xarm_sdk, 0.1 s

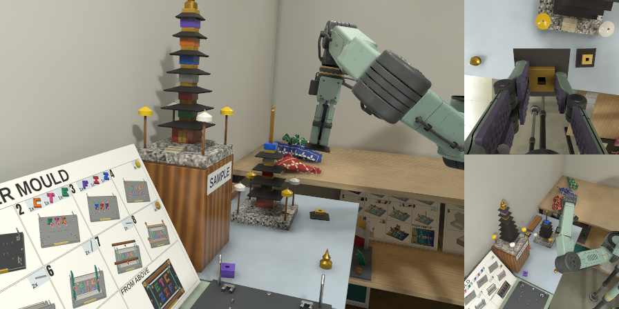R 573 1 259, 9 3 -100, 28 -96 0, 27. Base. Camera 300 1048 427, 43 -88 -21, -89 -45 5
arm.set_servo_cartesian([573.1, 0.6, 258.8, -179.9, -5.6, 16.2])
arm.set_gripper_position(192)
base.move(0.0, 0.0, 0.0)

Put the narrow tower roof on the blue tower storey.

arm.set_servo_cartesian([604.8, -22.5, 305.8, -180.0, -4.1, 12.7])
arm.set_gripper_position(123)
base.move(0.1, 0.0, 0.0)
